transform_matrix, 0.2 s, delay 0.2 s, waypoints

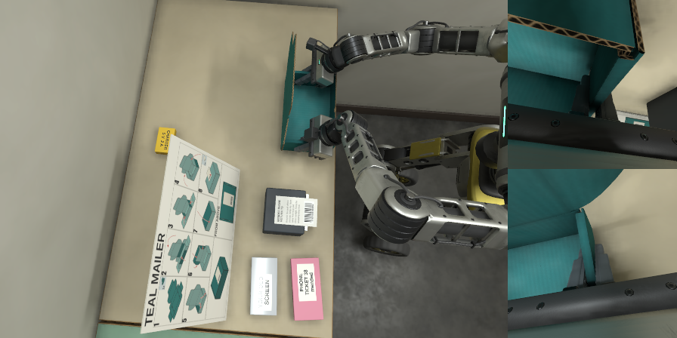R 562 -164 33, 57 9 -82, 16 -99 0, 9. L 520 58 37, 49 7 -87, -16 99 -1, 9. Base. Camera 581 426 1011, 5 -27 -96, -97 -23 1
right matrix: 0.808 0.157 0.567 0.562 0.130 -0.988 0.089 -0.164 0.574 0.001 -0.819 0.033; gripper: 0.009
left matrix: -0.855 -0.157 0.495 0.520 -0.139 0.988 0.073 0.058 -0.500 -0.006 -0.866 0.037; gripper: 0.009
base: 0.000 0.000 0.000

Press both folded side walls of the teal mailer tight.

right matrix: 0.808 0.158 0.568 0.562 0.130 -0.987 0.089 -0.164 0.575 0.002 -0.818 0.015; gripper: 0.008
left matrix: -0.854 -0.164 0.493 0.520 -0.145 0.986 0.077 0.058 -0.499 -0.005 -0.866 0.019; gripper: 0.008
